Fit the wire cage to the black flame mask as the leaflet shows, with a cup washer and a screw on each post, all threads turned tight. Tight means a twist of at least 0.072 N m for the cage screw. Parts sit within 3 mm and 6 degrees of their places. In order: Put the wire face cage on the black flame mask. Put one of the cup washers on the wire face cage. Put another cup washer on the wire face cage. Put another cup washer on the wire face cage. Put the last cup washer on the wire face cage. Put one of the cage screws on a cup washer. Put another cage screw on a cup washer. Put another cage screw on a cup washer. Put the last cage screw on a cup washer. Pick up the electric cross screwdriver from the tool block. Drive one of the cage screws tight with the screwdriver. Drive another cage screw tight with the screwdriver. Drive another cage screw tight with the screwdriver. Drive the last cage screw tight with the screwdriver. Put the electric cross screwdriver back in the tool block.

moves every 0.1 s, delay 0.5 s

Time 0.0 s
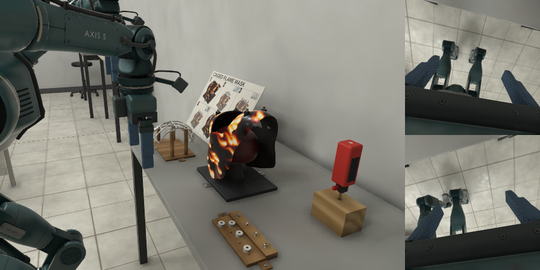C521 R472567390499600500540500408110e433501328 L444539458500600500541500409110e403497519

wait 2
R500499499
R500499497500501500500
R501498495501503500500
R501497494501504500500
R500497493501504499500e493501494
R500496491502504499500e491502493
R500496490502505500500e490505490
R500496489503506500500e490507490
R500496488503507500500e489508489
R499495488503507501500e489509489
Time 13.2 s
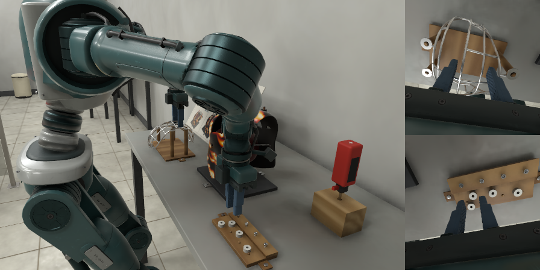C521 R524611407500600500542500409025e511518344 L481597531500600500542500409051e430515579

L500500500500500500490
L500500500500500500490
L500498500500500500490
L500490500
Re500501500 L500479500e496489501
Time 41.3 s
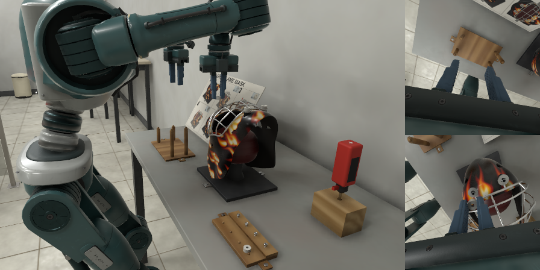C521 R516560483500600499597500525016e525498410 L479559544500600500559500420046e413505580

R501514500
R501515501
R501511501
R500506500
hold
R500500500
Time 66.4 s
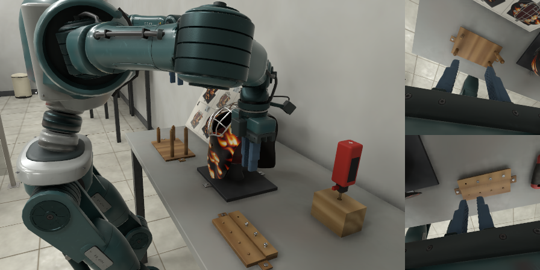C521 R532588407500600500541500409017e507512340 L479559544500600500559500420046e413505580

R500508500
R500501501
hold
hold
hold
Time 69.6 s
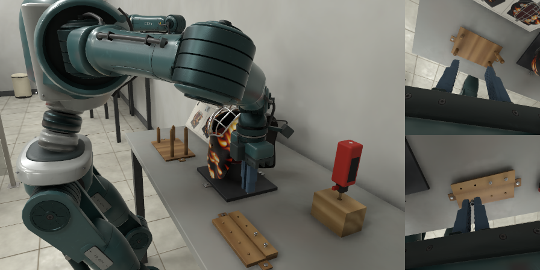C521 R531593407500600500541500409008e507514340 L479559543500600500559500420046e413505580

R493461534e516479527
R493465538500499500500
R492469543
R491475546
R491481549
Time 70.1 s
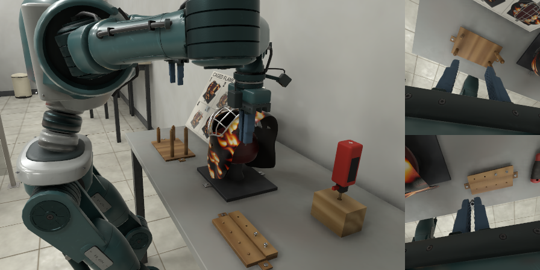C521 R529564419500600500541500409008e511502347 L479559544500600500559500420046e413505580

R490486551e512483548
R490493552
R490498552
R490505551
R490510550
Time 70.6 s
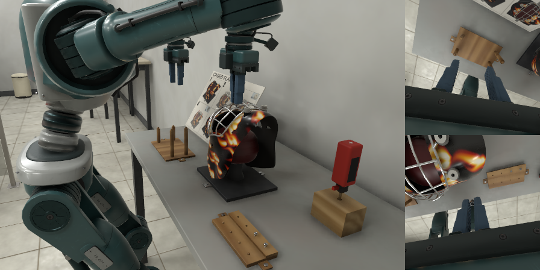C521 R524549442500600499541499409008e521492368 L479559543500600500559500420046e413505580

R491516546e500505546
R493520540e498506541
R495523528
R497521515
R499513506
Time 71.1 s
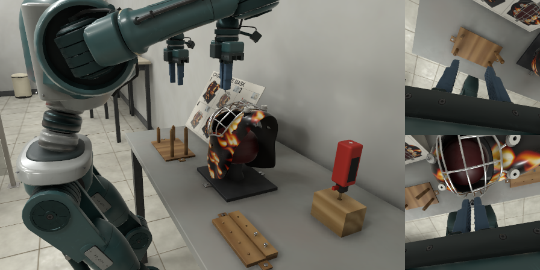C521 R519549470500600499541499409008e524489396 L479559544500600500559500420046e413505580

hold
hold
hold
R501507500
R501514500
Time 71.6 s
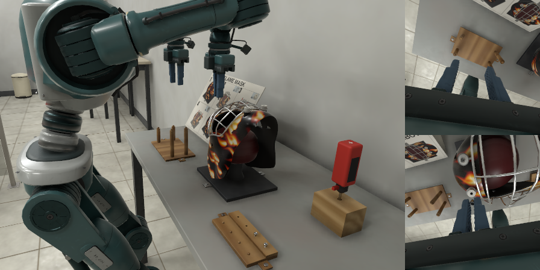C521 R516558483500600499541500409008e524493409 L479559544500600500559500420046e413505580

R500515500
R500510500
R500505500
hold
hold
hold
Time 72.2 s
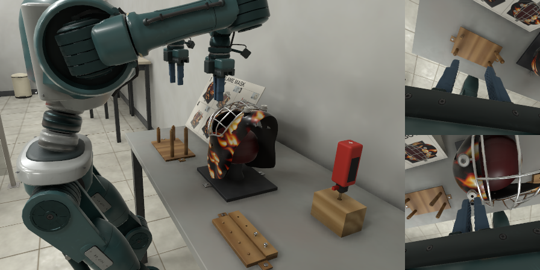C521 R517562483500600500541500409008e525496410 L479559544500600500559500420046e413505580

R500501500
R500502500
R500503501
R500503501
R500504500
R500504500
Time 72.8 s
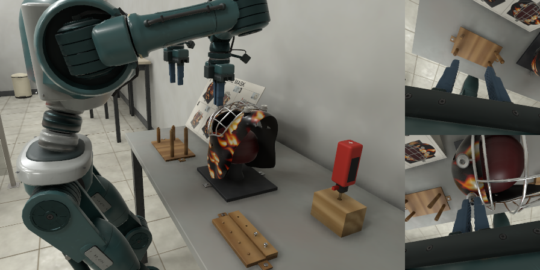C521 R517564483500600500541500409008e525496410 L479559544500600500559500420046e413505580

R500503500
hold
hold
R500502500500499500510
R500502500500499500509
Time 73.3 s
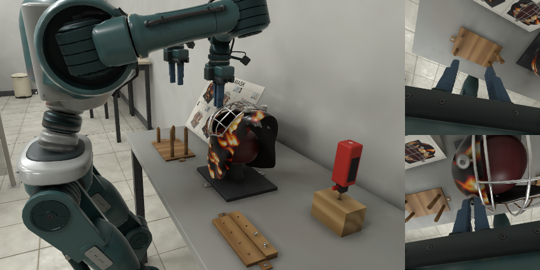C521 R517566483500600500541500409008e525497410 L479559543500600500559500420046e413505580

R500501500
hold
R500496500
R500491500
R501480494
R504467483e499481480
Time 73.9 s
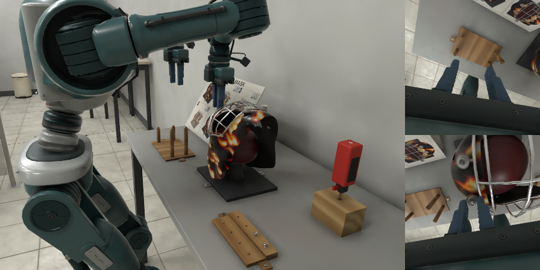C521 R517567483500600499542500409017e525498410 L479559544500600500559500420046e413505580

R507464470e499479467
R509472459
R511483451500501500500
R512491448
R512499447
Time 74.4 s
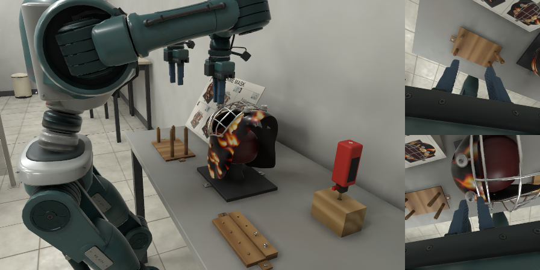C521 R517558480500600500542500409017e525493406 L479559544500600500559500420046e413505580

R512504447e491505448
R512509447e488508449
R512512448e486513452
R512517449e484517455
R511521451e481517457
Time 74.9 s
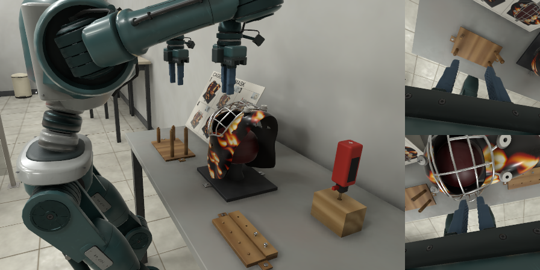C521 R522550458500600501541500409017e524490385 L479559543500600500559500420046e413505580

R511526453e480518462
R510530455e479519465
R510534459
R509537462
R508541466
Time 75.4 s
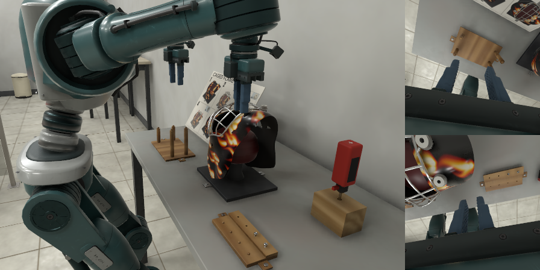C521 R529556430500600501541500409017e517496358 L479559543500600500559500420046e413505580

R507545471
R506548475
R505550480
R503550486e504511502
R502548491
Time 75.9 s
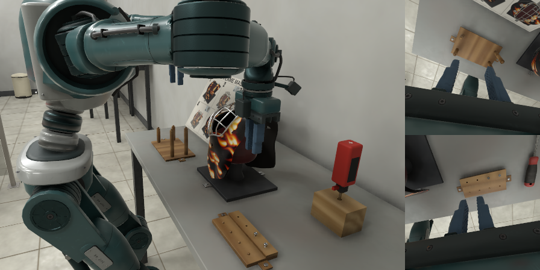C521 R534574407500600501541500409017e506506340 L479559544500600500559500420046e413505580

R502540495
R501531497
R500520499
hold
R500501500
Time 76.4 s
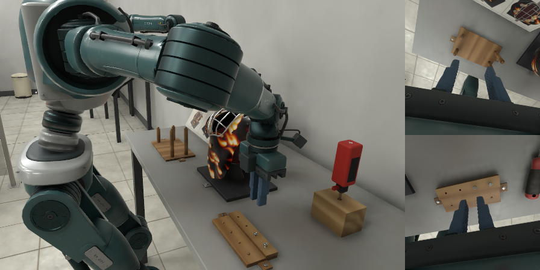C521 R536603396500600500541500409017e504515337 L479559543500600500559500420046e413505580

hold
hold
R500507500
R499513500
R499514500
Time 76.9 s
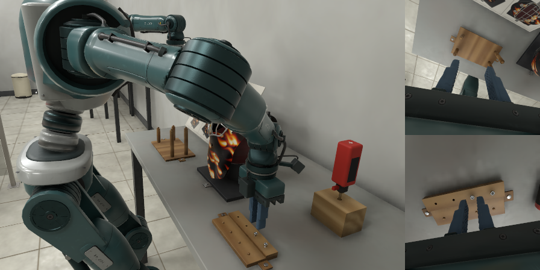C521 R536612395500600500541500409017e505519339 L479559544500600500559500420046e413505580

R500512500
R500510500
R500507500
hold
R500501500
hold
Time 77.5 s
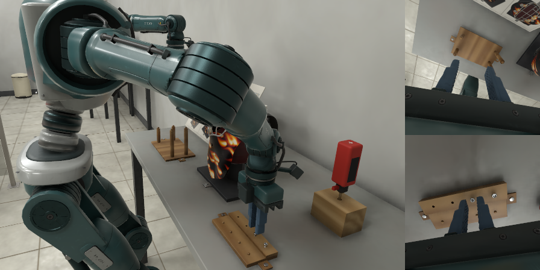C521 R536617395500600500541500409017e507521340 L479559543500600500559500420046e413505580

hold
R500500500500500500483
hold
hold
hold
hold
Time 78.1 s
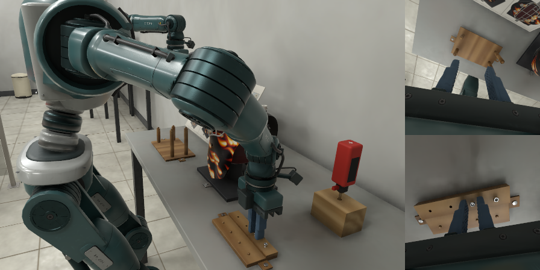C521 R536619395500600500541500409017e507521341 L479559543500600500559500420046e413505580

hold
R500497500
R500491500
R500478501e497489496
R500461502
R500450505
R499447509
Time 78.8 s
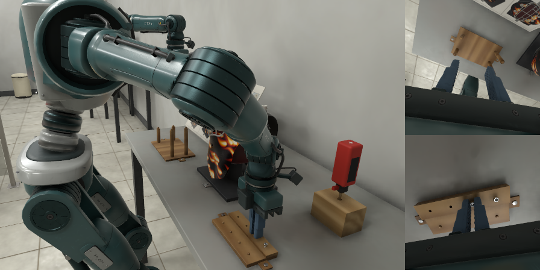C521 R536619395500600500541500409008e507521341 L479559544500600500559500420046e413505580

R499448513
R499449516
R500450520e507483508
R500452524
R499454528
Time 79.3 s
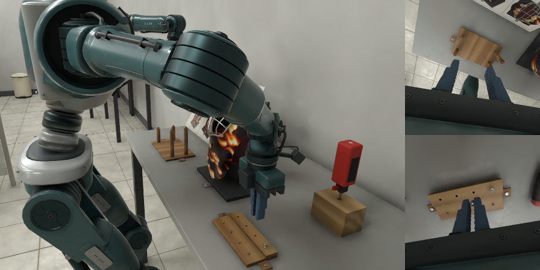C521 R536601397501600501541500409008e503514336 L479559543500600500559500420046e413505580

R499456532
R499459535
R499462537
R499464540e518477534
R499467543e517476537
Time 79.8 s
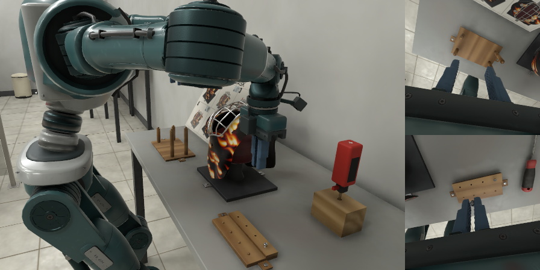C521 R536574407501600500541500409008e507506340 L479559544500600500559500420046e413505580

R498473545
R498480545
R499490539500499500500
R499501529
R500506517
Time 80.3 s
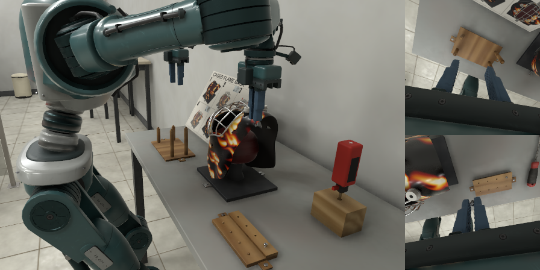C521 R535553427500600500541500409008e516495357 L479559543500600500559500420046e413505580

hold
R500501501
hold
hold
R500507500
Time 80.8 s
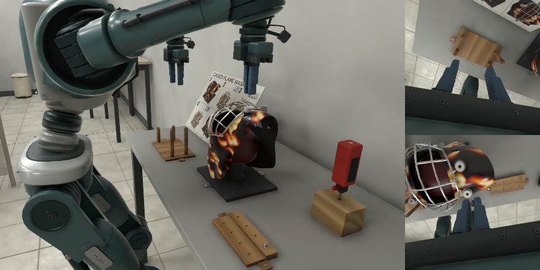C521 R535547447500600499542499409008e522491374 L479559544500600500559500420046e413505580

R499513500
R499514499
R499510499e500501499
R499506500
hold
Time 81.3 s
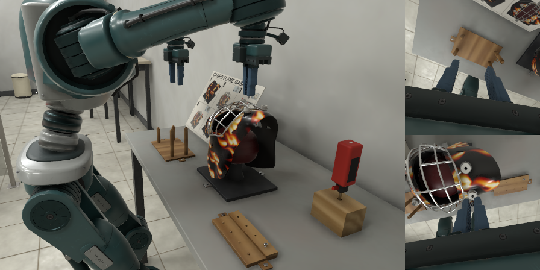C521 R535548448500600500542500409008e522491374 L479559544500600500559500420046e413505580

hold
hold
hold
R500501500
R500503500
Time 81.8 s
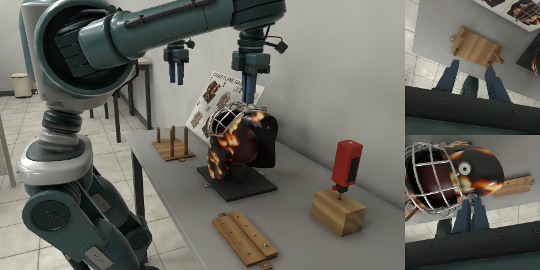C521 R534553448500600500542500409008e523493374 L479559544500600500559500420046e413505580

R500504499
R500504499
R501504500
R501503500
hold
R500500500
hold
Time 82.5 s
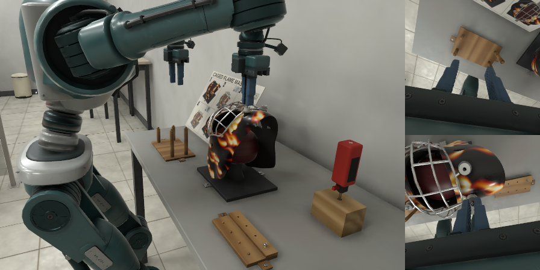C521 R534555447500600500542500409008e523494374 L479559544500600500559500420046e413505580

hold
R500500500500500500510
R500500500500500500509
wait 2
R500497500
R500491500
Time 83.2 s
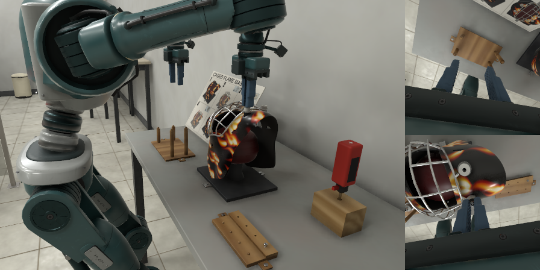C521 R534555447500600500542500409008e523494374 L479559544500600500559500420046e413505580

R501486490
R503483472
R504490457
R505504450e482507455
R505517449500501500500
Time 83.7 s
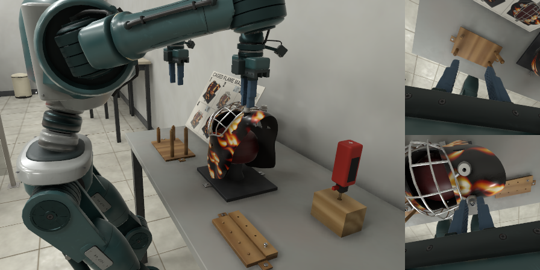C521 R534555447500600500542500409017e523494374 L479559543500600500559500420046e413505580

R505524451
R504529452
R504533454
R504536458
R504539461
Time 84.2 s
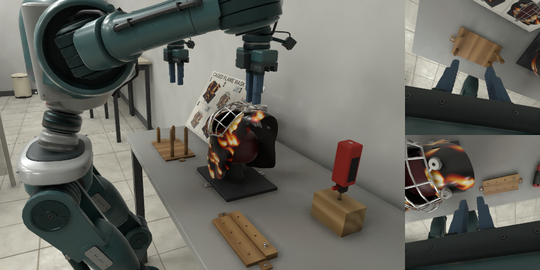C521 R536551429500600500542500409017e515496354 L479559543500600500559500420046e413505580

R504542464
R503545468e484512485
R503548472
R503550477500501500500
R502550482
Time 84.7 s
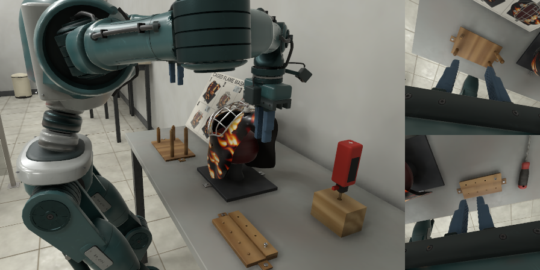C521 R538569405500600501541500409017e503508337 L479559543500600500559500420046e413505580

R501548487
R500542492
R500534497e510505508
R500521499e508502507
R501508500500500500500e503503503
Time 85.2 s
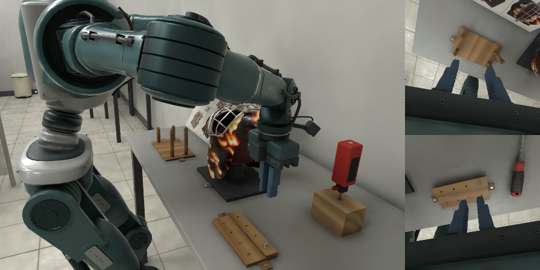C521 R540594389500600501540501409017e498514332 L479559544500600500559500420046e413505580

Re500502500
hold
hold
R499507500
R499513500
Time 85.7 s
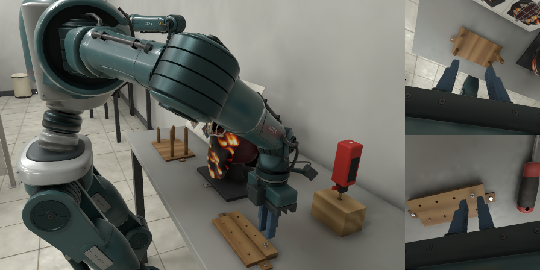C521 R540612386500600500540500408017e502518335 L479559544500600500559500420046e413505580

R500515500
R501512500
R500509500
R500507500
hold
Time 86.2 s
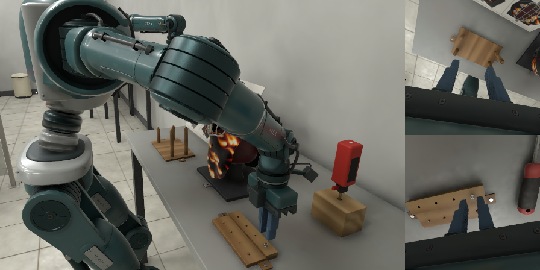C521 R540614386500600500540501408017e502519336 L479559544500600500559500420046e413505580

hold
hold
R500500500500500500483
hold
hold
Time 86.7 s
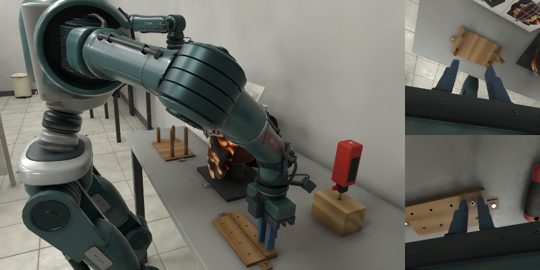C521 R540619386500600500540500408017e504520337 L479559544500600500559500420046e413505580

hold
R500497500
R500491500
R500477501
R500460503
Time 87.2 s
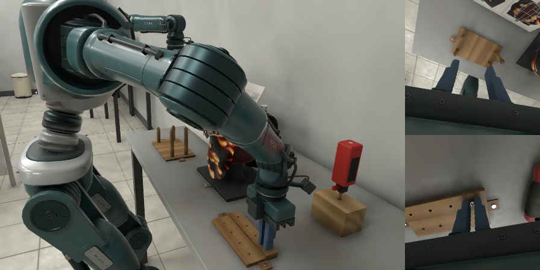C521 R540619386500600500540500408008e504520337 L479559544500600500559500420046e413505580

R501448506
R501446510e493485494 Le500500500
R501447514e499485500
R502448519e504485504
R502450523
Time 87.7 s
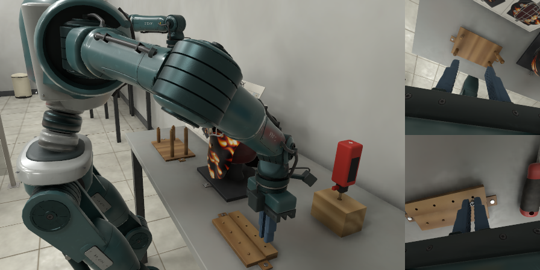C521 R540609387500600501540500408008e501518334 L479559543500600500559500420046e413505580

R502452527
R503454531
R503456535
R504459538
R504462541500499500500
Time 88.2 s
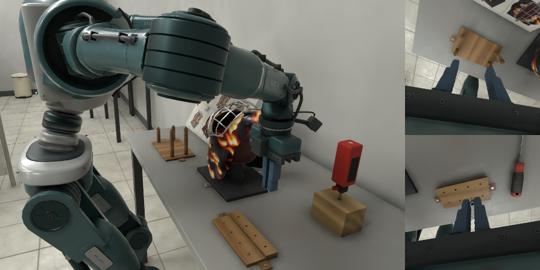C521 R541581395500600500541500409008e500510334 L479559543500600500559500420046e413506580

R504466543e521477534
R504469545
R505473548
R505477550
R505483551
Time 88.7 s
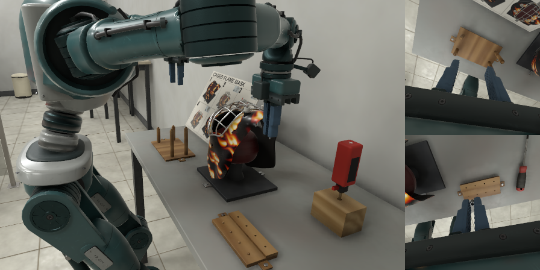C521 R543558414500600500541500409008e511501347 L479559543500600500559500420046e413506580

R504490550
R503500541e509495538
R503511528e505499524
R502513514e503503512
R501507505
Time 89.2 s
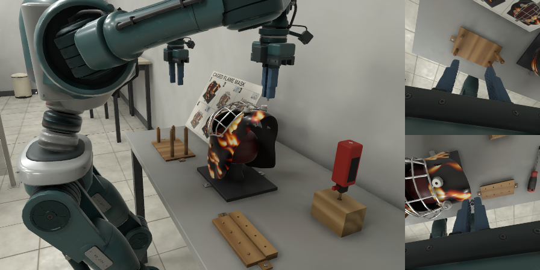C521 R545544440499600500542500409008e521492370 L479559544500600500559500420046e413505580

hold
hold
hold
R501508500
R501514500
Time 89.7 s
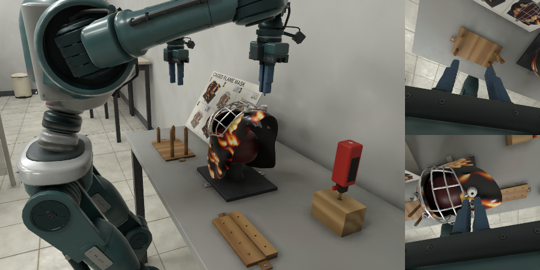C521 R546547453499600500542500409008e524491382 L479559543500600500559500420046e413505580

R500515499
R500511499
R500507500
hold
hold
hold
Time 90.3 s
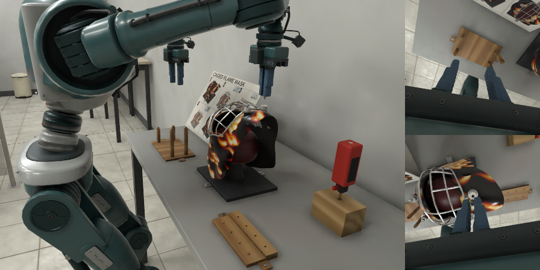C521 R547551453500600500541500409008e525493382 L479559544500600500559500420046e413505580

hold
R500501500
R500502500
R500504499
R500504499
R500504500
R500503500
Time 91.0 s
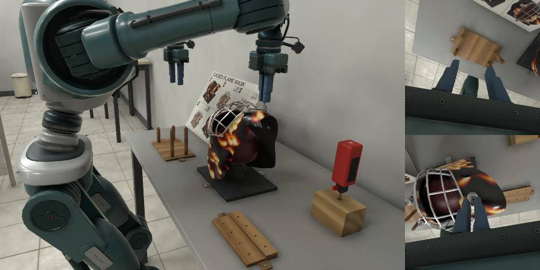C521 R547553453500600500541500409008e525494382 L479559544500600500559500420046e413505580

hold
hold
R500500500500499500540
R500500500500499500540
R500500500500500500540
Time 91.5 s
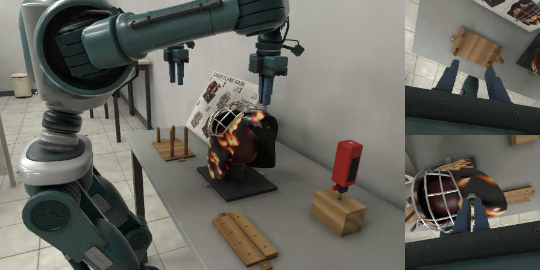C521 R547555453500600500541500409008e525495382 L479559544500600500559500420046e413505580

R500500500500501500539
hold
hold
hold
hold
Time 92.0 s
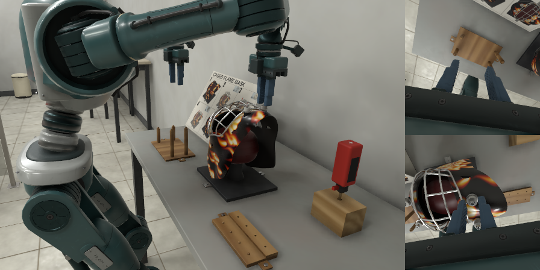C521 R547555453500600500542500409030e525495382 L479559543500600500559500420046e413505580

R500499500
R500494500
R501489499500501500500
R506486495500507500500
R512486490500515500500
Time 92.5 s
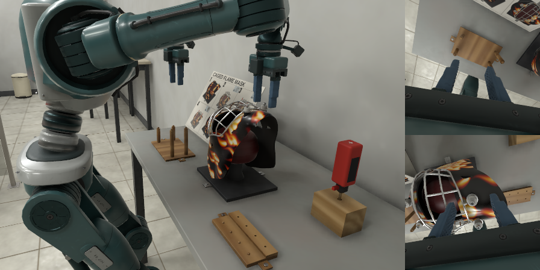C521 R547556453500600500541500409060e525495382 L479559544500600500559500420046e413505580

R517491486500519500500
R519496483500519499500e497496491
R520499483500519499500e497497491
R520501483501519500500e499500493
R520503483500519500500
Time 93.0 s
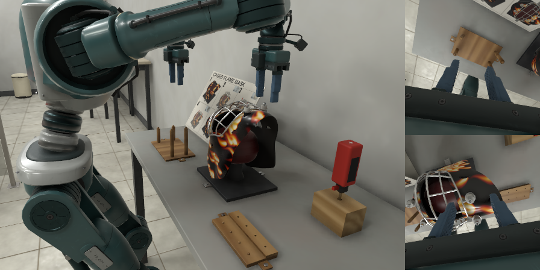C521 R549550451500600500532500405060e524493380 L479559544500600500559500420046e413505580

R521504483500519500500
R520503483500519500500
R520504483500519500500
R520504483500519499500
R520505483500519499500
